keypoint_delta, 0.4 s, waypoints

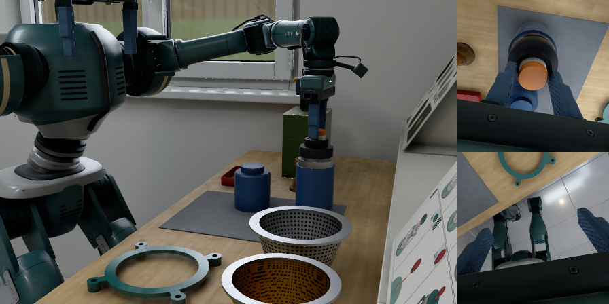R -206 21 822, 0 100 0, -61 0 -79, 110. L 191 205 1054, 0 100 -1, -43 0 -90, 44. Base. Camera 399, 0 23 97, 100 1 0

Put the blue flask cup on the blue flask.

R500500500 L495485502500500468503500531 B500500500
